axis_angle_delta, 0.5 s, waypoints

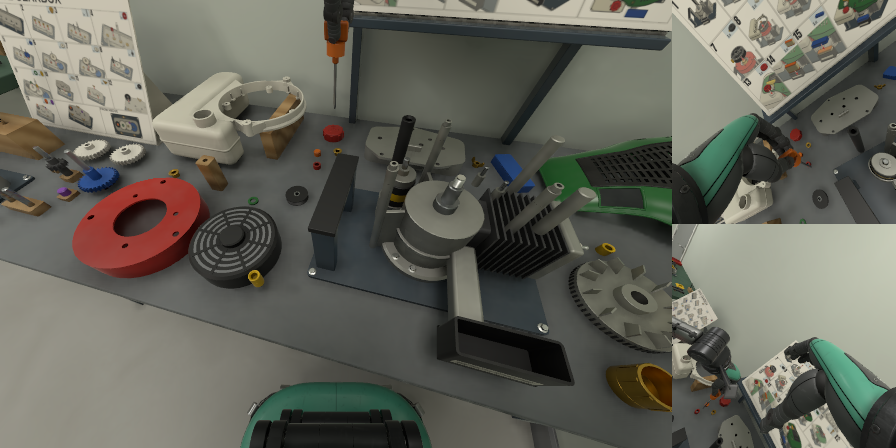R 470 -114 550, 45 21 -87, 79 37 49, 96, tips 15 -12 123, 21 106 124, 4 106 125, -13 107 122, -28 104 102. L 579 1 281, 0 1 -100, -97 25 0, 1, tips 16 -39 124, 23 -56 125, 7 -55 125, -10 -43 56, -22 -42 51. Base. Head 0 35. Camera 223 0 362, 59 0 -81, 0 -100 0

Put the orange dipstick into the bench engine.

right position: 0.1 0.0 1.5; rotation: 0.52 -0.55 -0.65 0.1; thumb: 0.0 0.0 0.0; index: 0.0 0.0 0.0; middle: 0.0 0.0 0.0; ring: 0.0 0.0 0.0; little: 0.0 0.0 0.0
left position: -0.9 -11.5 1.4; rotation: -0.85 -0.50 -0.13 0.2; gripper: 0.0; thumb: 0.3 -3.8 -2.2; index: -0.4 2.1 -1.0; middle: -0.3 1.8 -1.1; ring: 0.0 0.0 0.0; little: 0.1 0.1 0.0
base: 0.0 0.0 0.0
head: 0.1 0.0
